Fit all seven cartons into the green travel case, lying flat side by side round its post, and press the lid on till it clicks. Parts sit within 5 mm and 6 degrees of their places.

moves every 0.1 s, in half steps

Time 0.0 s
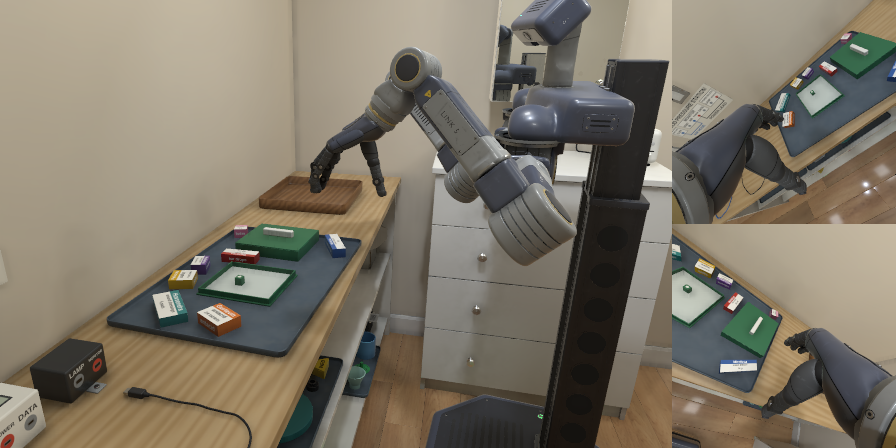C520 R514574577500600500406500534096t515488623i521606624m504606625r487607622l472604602e579573530 L506562469500600500594500466096t515512623i521394624m504394625r487393622l472396602e569561414

R503498501 L503498501
R503496501 L503494501
R503486501e500488500 L503486501e500488500
R503474501e500474500 L503474503e500476500
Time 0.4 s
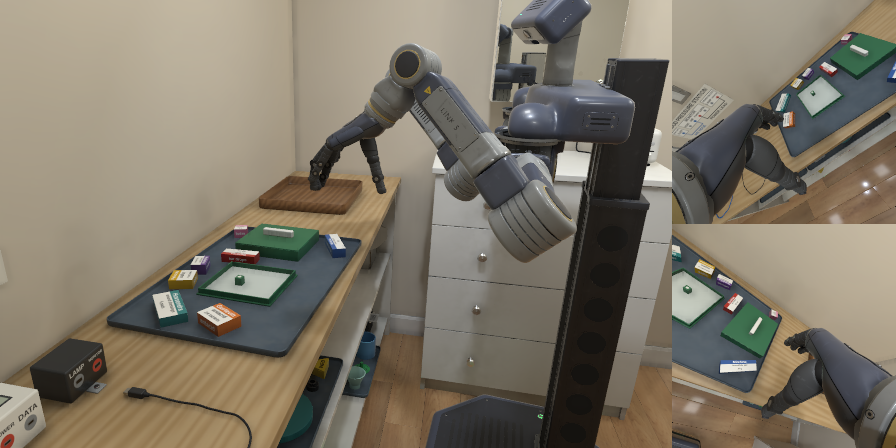C520 R513572577501600500406500534096t515488623i521606624m504606625r487607622l472604602e578572530 L506560469500600500594500466096t515512623i521394624m504394625r487393622l472396602e569559414

R503460501e500462500 L505462502e500464500
R505452502e498456501 L504450500e498456501
R503448503e496454501 L503448501e496454501
R503456501e498458501 L503454501e496458501
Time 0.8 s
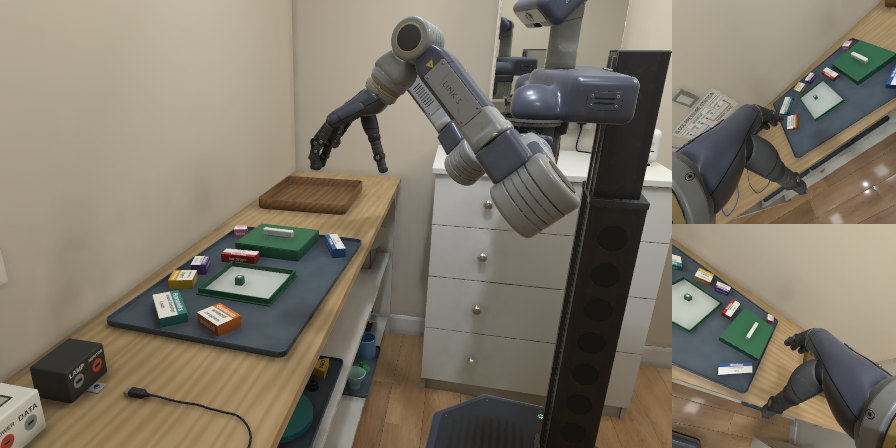C520 R514562577500600500406500534096t515488623i521606624m504606625r487607622l472604602e578563530 L506550469500600500594500466096t515512623i521394624m504394625r488393622l472396602e569550414

R503460501e500460500 L503458501e498462501
R503460501e500460500 L503458501e500460500
R503462501e500462500 L503460503e500462500
R503464501e500464500 L503464503e500464500
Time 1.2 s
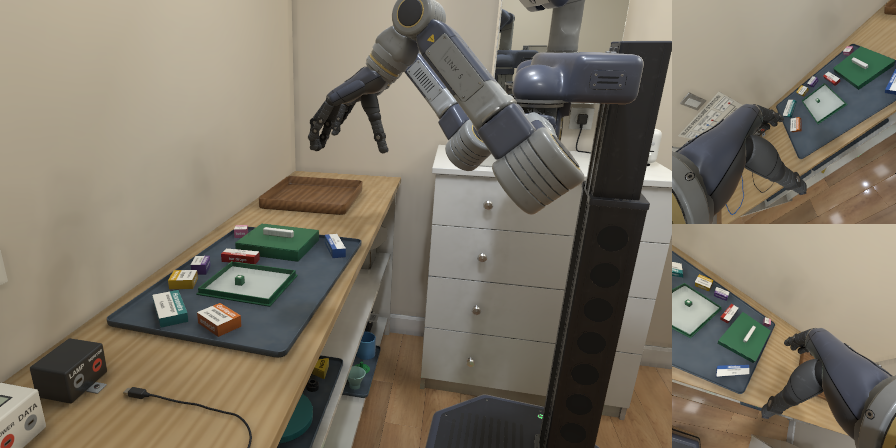C520 R513553577500600500406500534096t515488623i521606624m504606625r487607622l472604602e578554530 L506542469500600500594500466096t515512623i521394624m504394625r488393622l472396602e568541414

R503462501e500464500 L503462501e498464501
R503462501e500464500 L503462501e500464500
R504462500e500464500 L503460501e498464501
R504464500e500466500 L503464501e500466500
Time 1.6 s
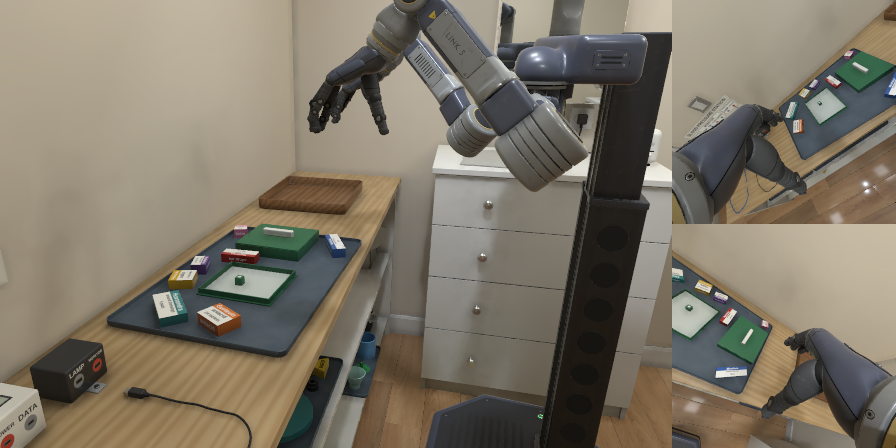C520 R514545577501600500406500534096t515488623i521606624m504606625r487607622l472604602e578546530 L506534469500600500594500466096t515512623i521394624m504394625r487393622l472396602e568533414

R503464503e500466500 L503464501e500468500
R503464503e500464500 L504464500e500466500
R503464501e500466500 L505464502e500466500
R503466501e500468500 L503464503e500468500
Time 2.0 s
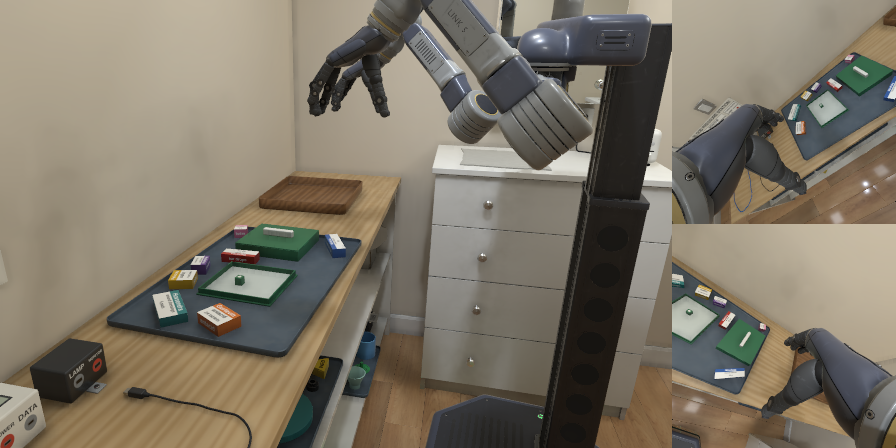C520 R513538577500600500406500534096t515488623i521606624m504606625r487607622l472604602e578538530 L506526469500600500594500466096t515512623i521394624m504394625r488393622l472396602e569526414

R503468501e502470499 L503468501e500470500
R503478503e504474500 L503476501e504476499
R504490500
hold
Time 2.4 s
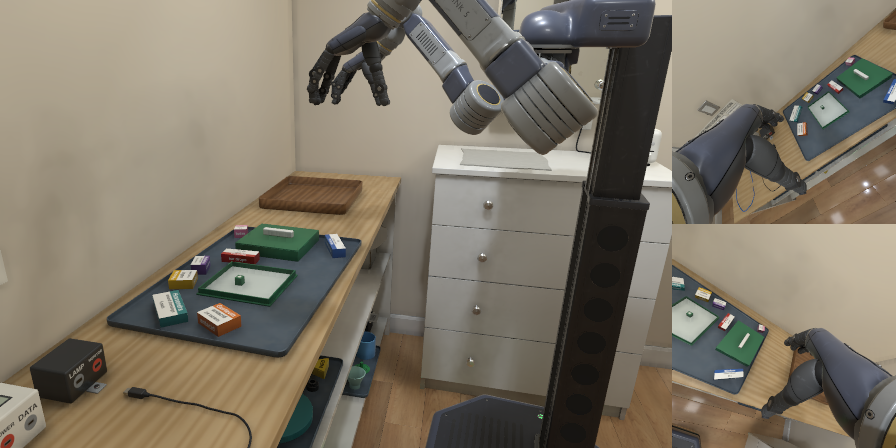C520 R514534577501600500406500534096t515488623i521606624m504606625r487607622l472604602e579533530 L506523469500600500594500466096t515512623i521394624m504394625r488393622l472396602e569520414

hold
hold
hold
R503498503
B503503506
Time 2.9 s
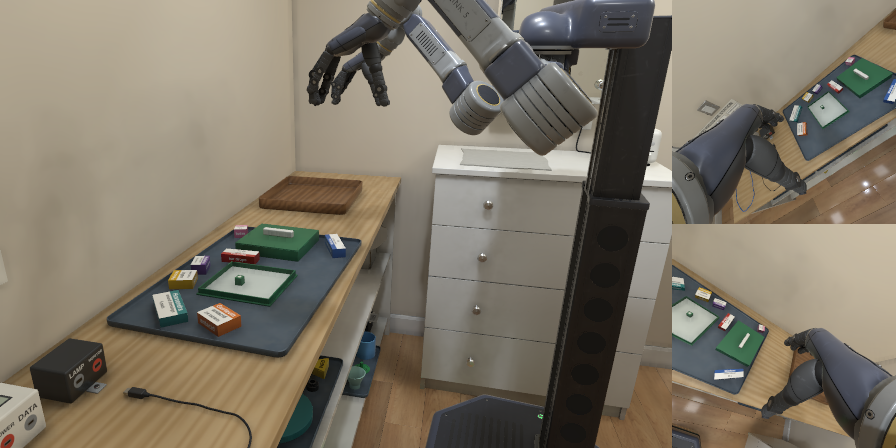C520 R514534577501600500406500534096t515488623i521606624m504606625r487607622l472604602e579533530 L506523469500600500594500466096t515512623i521394624m504394625r488393622l472396602e569521414

B507508516
B512513527
B517519537
B521524547
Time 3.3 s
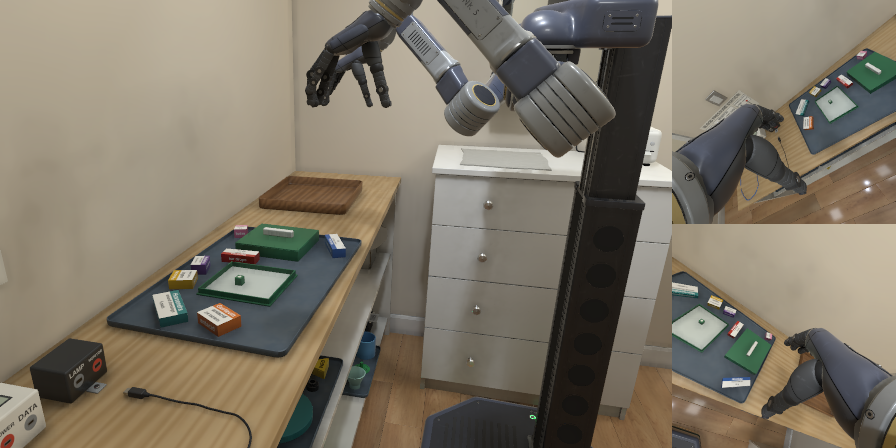C520 R504534566500600500404500527096t515488623i521606624m504606625r487607622l472604602e572533523 L505522457500600500596500473096t515512623i521394624m504394625r488393622l472396602e571521407

B524529556
B527532564
B529535570
B531538574
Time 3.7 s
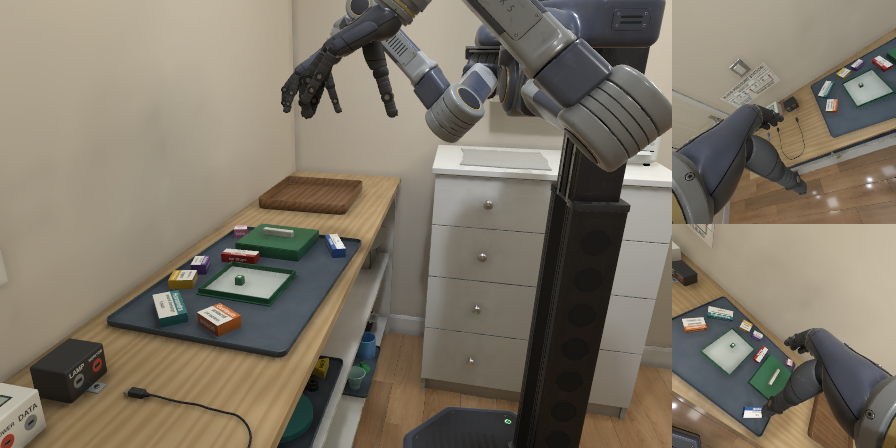C520 R484534531500600500400500508096t515488623i521606624m504606625r487607622l472604602e559533503 L505523425500600500600500492096t515512623i521394624m504394625r487393622l472396602e580521388

B532540577
B533540579
B533540579
B532539576
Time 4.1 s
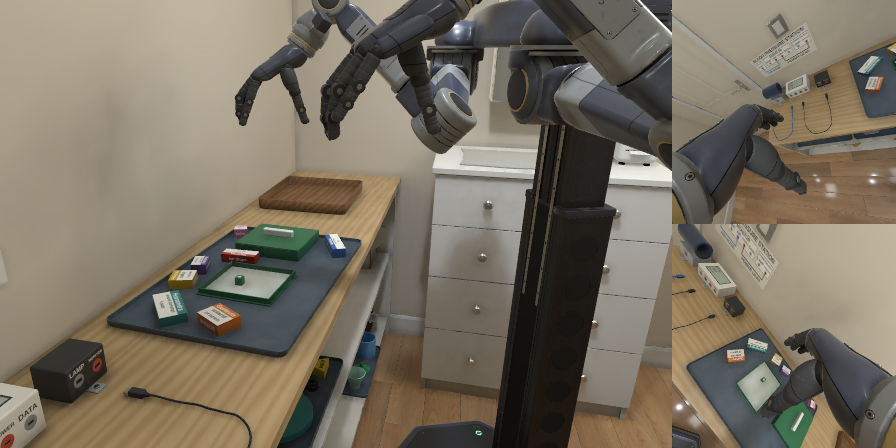C520 R468534484500600501401501485096t515488623i521606624m504606625r487607622l472604602e548533475 L514523386500600500599500515096t515512623i521394624m504394625r487393622l472396602e596521368

B531537573
B529534568
B526531561
B522527553
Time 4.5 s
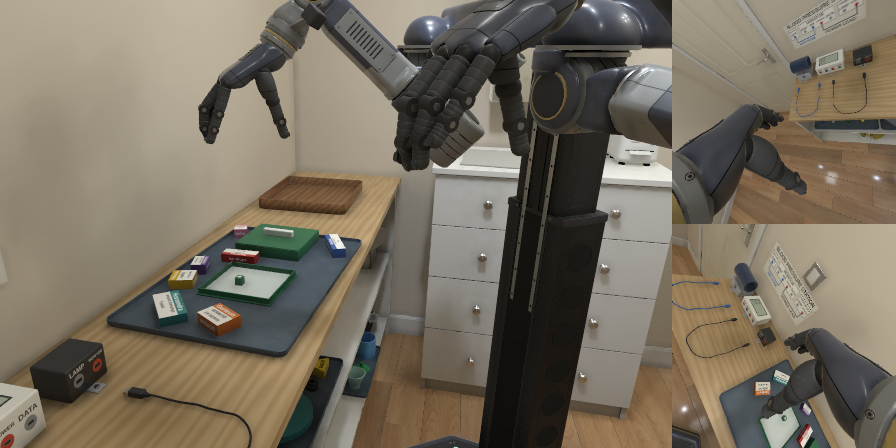C520 R464534441500600501407501464096t515488623i521606624m504606625r487607622l472604602e545533448 L529523354500600500593500535096t515512623i521394624m504394625r487393622l472396602e613521354

B519522545
B515517535
B511512524
B506506512
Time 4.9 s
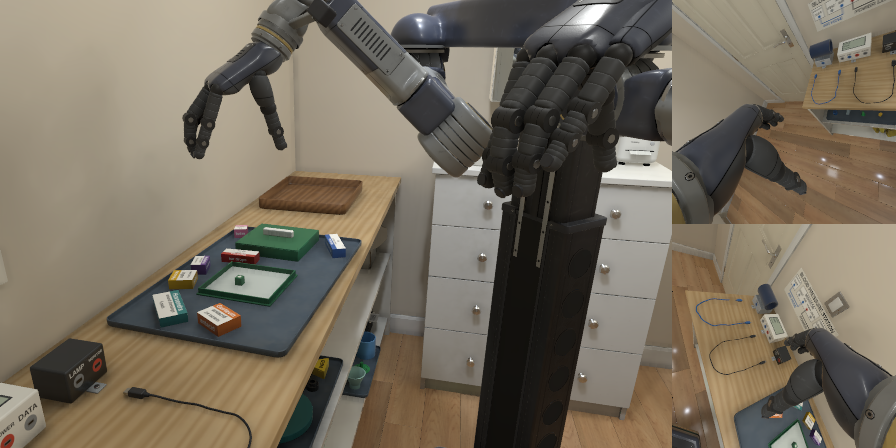C520 R466534418500600501411500454096t515488623i521606624m504606625r487607622l472604602e545533434 L540523339500600500589500546096t515512623i521394624m504394625r487393622l472396602e623521348

hold
hold
hold
hold
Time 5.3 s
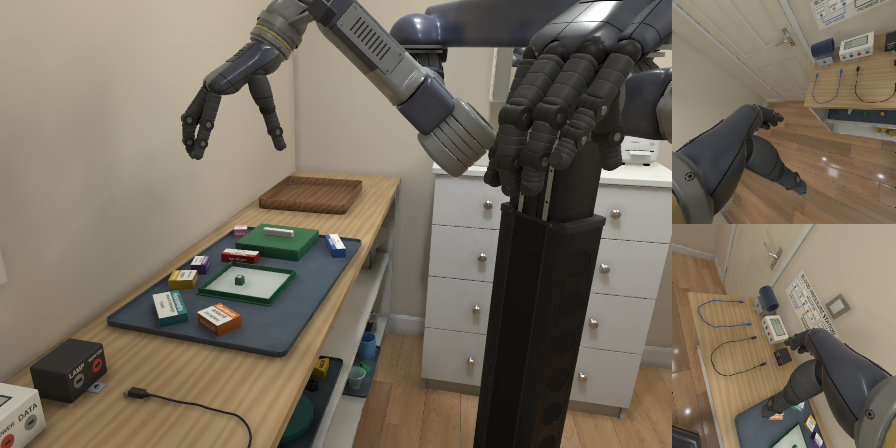C520 R466534418500600500411500454096t515488623i521606624m504606625r487607622l472604602e545533434 L540522340500600500589500546096t515512623i521394624m504394625r488393622l472396602e623520348

hold
hold
hold
hold
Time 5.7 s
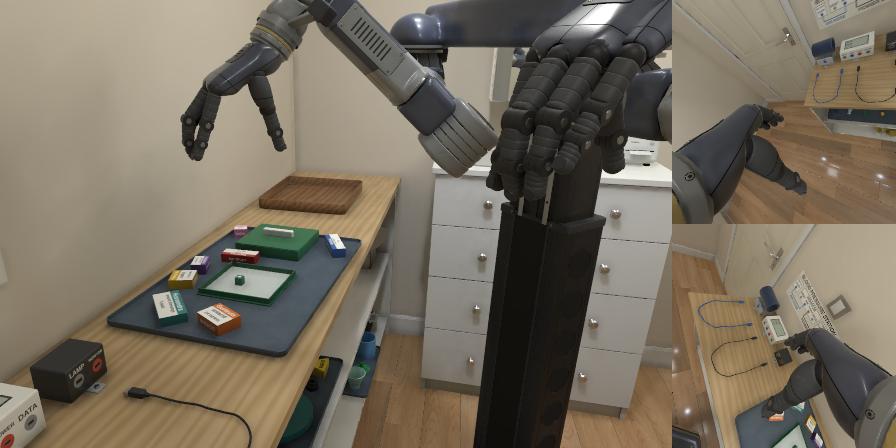C520 R466534417500600501411500454096t515488623i521606624m504606625r487607622l472604602e545533434 L540523338500600500589500546096t515512623i521394624m504394625r487393622l472396602e623521348

hold
L501498504
Ri501500500r500492501l500499501
Ri502500500m501500500r500462496l502480507
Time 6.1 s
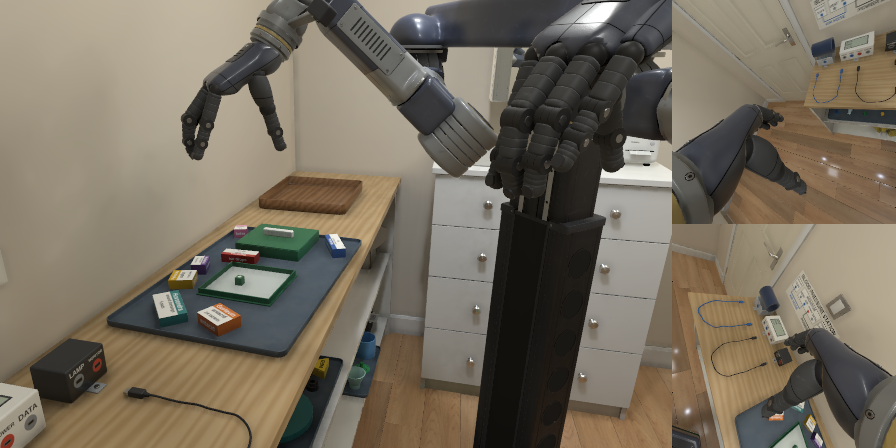C520 R466534418500600500411500454096t515488623i521606624m504606625r487605622l472604602e545533434 L540523339500600500589500546096t515512623i521394624m504394625r487393622l472396602e623521348

Rm502500500r502437471l505448498
Ri502500500m502500500r502447450l507438471
Rr502475452l505460452
Rr501496474l502487464
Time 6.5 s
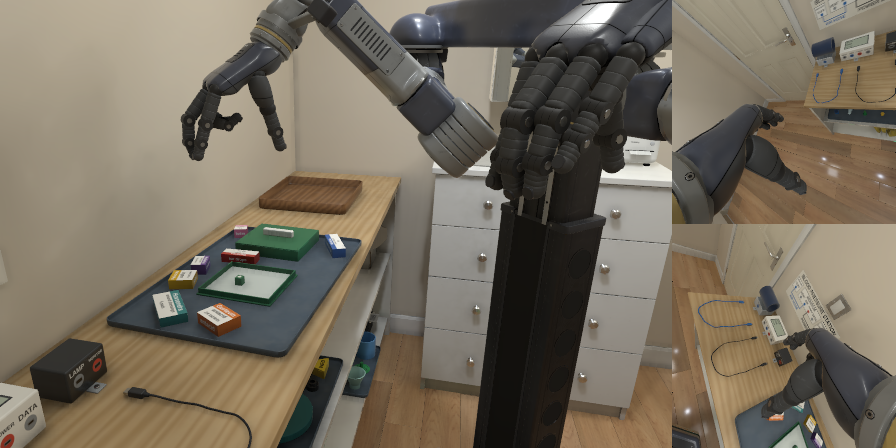C520 R466534418500600501411500454096t515488623i524605624m506606625r489540576l479538578e545533434 L540523339500600500589500546096t515512623i521394624m504394625r488393622l472396602e623521348

Rl500500483
Rr500500498
R499500509500504500500t500508501i500489501m500492500r500500498l500501497
R498500518500514500500t500512501i500485501m500488500
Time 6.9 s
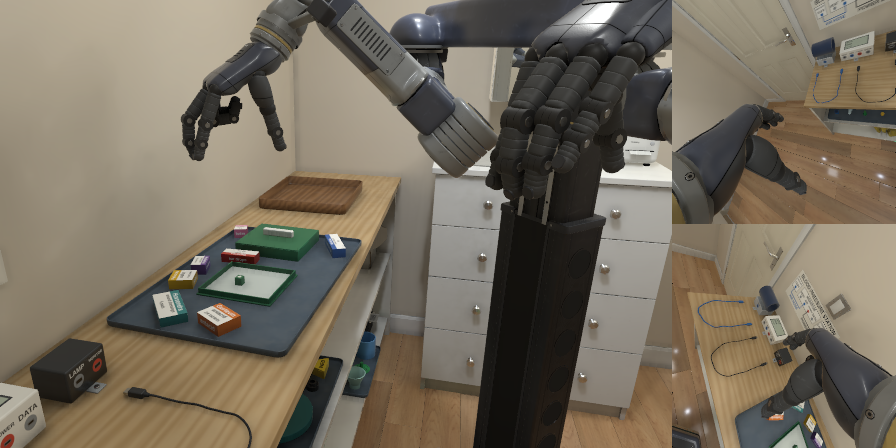C520 R466534418500600501411500455096t515490624i524602625m506604625r490540567l478538561e545533434 L540523339500600500589500546096t515512623i521394624m504394625r487393622l472396602e623521348

R492498535500524500500t500512501i500487500m500488500
R487498556500532500500t500507500i500496500m500489500
R483500573500536500500t500506500i500497500m500495500
R480500582500538500500t500501500i500499500m501500500e483506500
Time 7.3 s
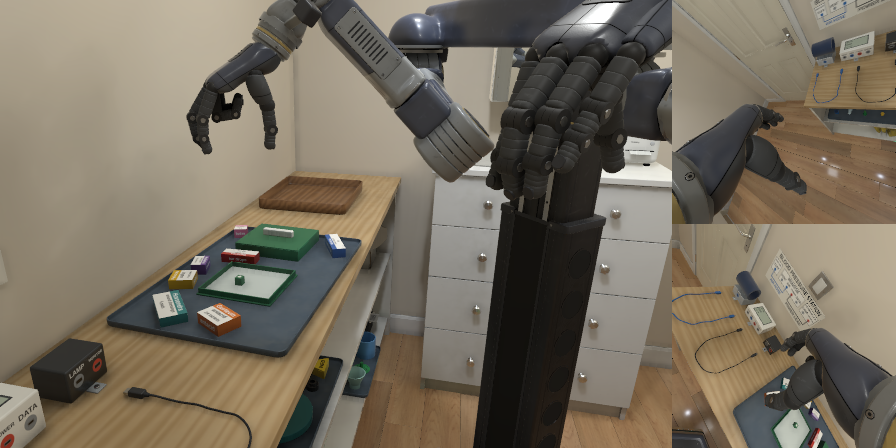C520 R463534428500600500403500476073t515502624i524590625m506590625r490540566l478539560e543536434 L541523339500600500589500546096t515512623i521394624m504394625r487393622l472396602e623521348

R479498585500538500500t500509501i500494500m500497500r500501499l501500499e480502499
R479498585500538500500t500501500i500499500m500499500r500501500l501500500e472500500
R478506583500538500500t500508500i500497500m500495500r500500499l501500499e471508502
R478518583500536500500t500498500i500502500m500499500r500500501l500500501e470516505
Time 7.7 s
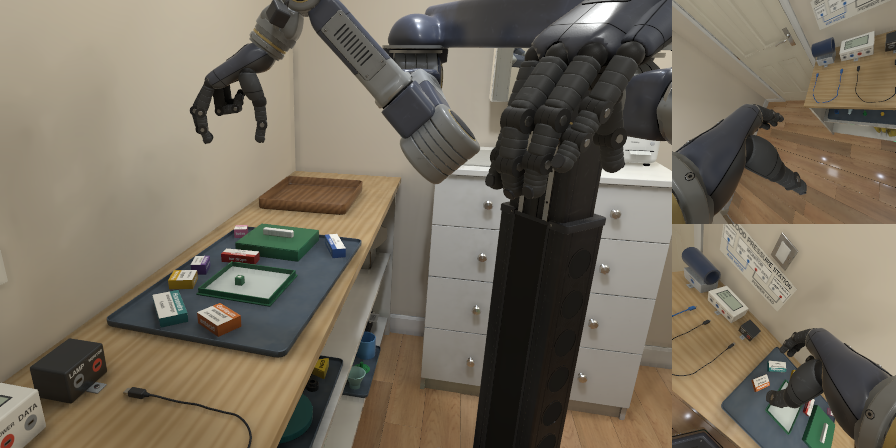C520 R458535446500600500400500504065t515507625i524586625m506588625r490541566l479539559e537536434 L540522339500600500589500546096t515512623i521394624m504394625r487393622l472396602e623521348

R479534585500536500500t500498500e474530510
R479550585500538500500m500501500e478542515
R479562585502538499500e481546518
R479566585503538501500l500500499e482546520
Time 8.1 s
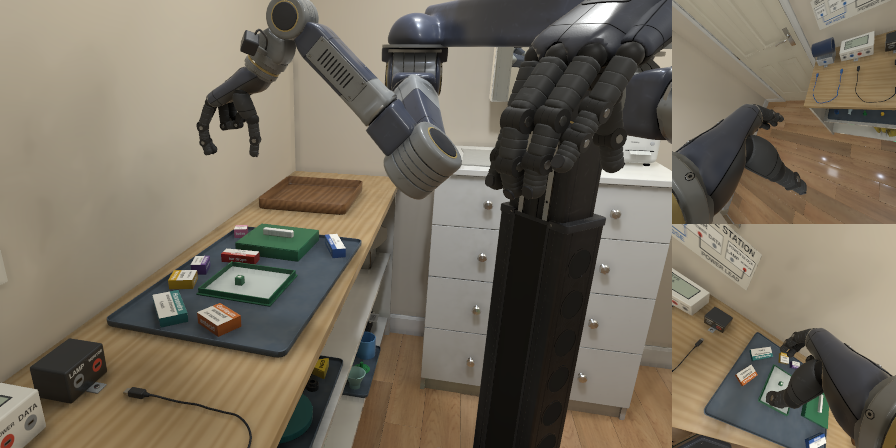C520 R454545464501600500405501532067t515506625i524588625m506588625r490540566l479539560e532544437 L540523339500600500589500546096t515512623i521394624m504394625r488393622l472396602e624521348

R479568585501538502500
R480568582500536500500
R478568583500536500500
R479568585500538500500
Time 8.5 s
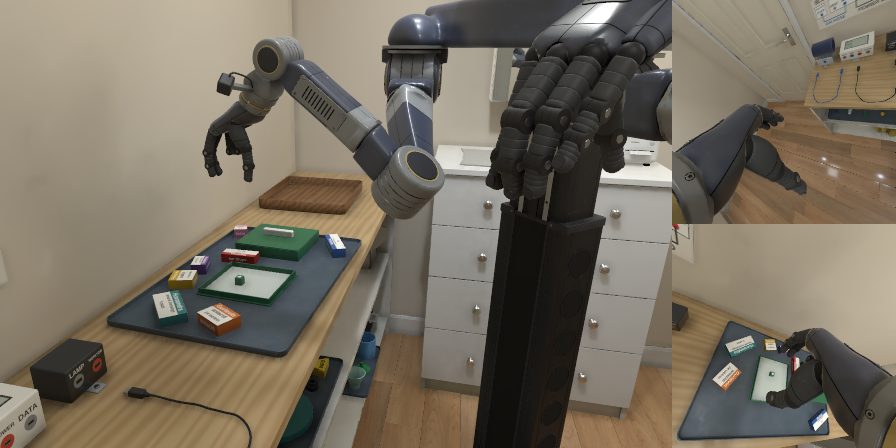C520 R449560482501600500418500557067t515505625i524588625m506588625r490540566l478539559e527554442 L541523339500600500589500546096t515512623i521394624m504394625r487393622l472396602e623521348

R479568585500538500500
R479568585501538502500e478528526
R478568583501536502500
R480568582500536500500
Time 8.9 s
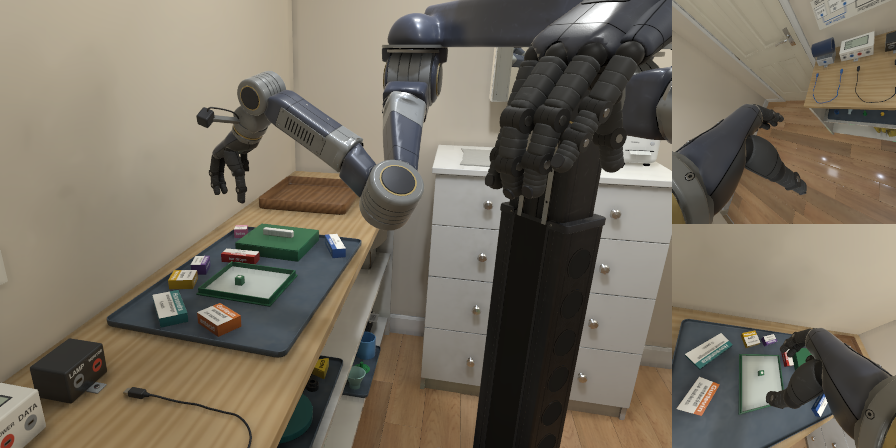C520 R444575500500600500437500578067t515505625i524588625m506588625r490540566l478539559e522560448 L540522339500600500589500546096t515512623i521394624m504394625r487393622l472396602e624521348

R480568582500538500500
R479568585501538502500
R479568585501536502500
R480568582500536500500
